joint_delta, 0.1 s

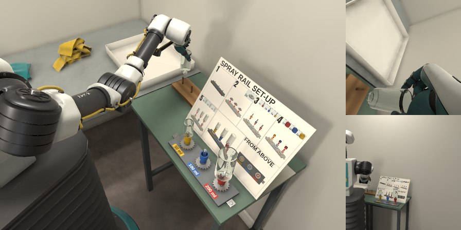R joints 54 -14 55 5 -65 -62, 722 -59 977, 42 -24 -87, 50 86 0, 25, tips 15 18 124, 15 72 125, 6 43 66, -10 40 58, -21 40 53. Torso joints 378. Base. Camera -96 -582 1631, 56 40 -72, 58 -81 0

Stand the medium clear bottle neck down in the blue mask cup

R437507675454399553485t501516497i502486496m500500499r500500499l500500499 B500500500
